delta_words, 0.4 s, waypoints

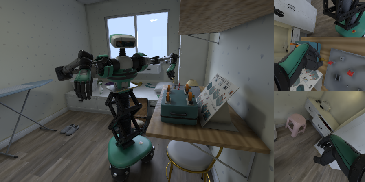R -257 219 647, 1 100 0, 9 0 -100, 42, tips 15 18 125, 21 75 125, 4 76 125, -12 76 122, -28 78 109. L 339 285 1258, 35 92 -16, 81 -21 55, 0, tips 16 -38 124, 15 -61 125, 7 -45 63, -10 -42 57, -22 -42 51. Base. Camera 1336, -1 30 95, 100 4 0

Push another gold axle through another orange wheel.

R right 0 ccw 1 open 1t500500499i500500500m500500501r500500500l500500500 L left 34 up 50 near 64 tipaway 5 cw 8 tipright 15 close 1t501488496i502512496m500501501r500501500l500500500 B501500500
